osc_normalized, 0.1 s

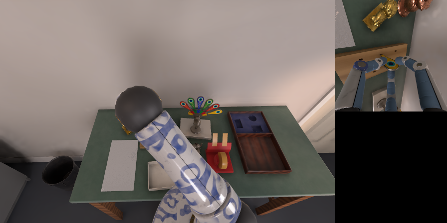R 566 271 99, 52 0 -85, 74 -50 45, 23, tips 0 -20 147, 17 10 146, -17 10 146. Base. Head -2 50. Camera 18 149 826, 64 -2 -76, -3 -100 0

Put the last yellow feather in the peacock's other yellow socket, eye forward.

[0.007, -0.003, -0.009, 0.000, 0.000, 0.000, 0.79, 0.000, 0.000, 0.000, 0.000, 0.000, 0.000, 0.000, 0.000, 0.000, 0.000, 0.000, 0.000, 0.000, 0.000]
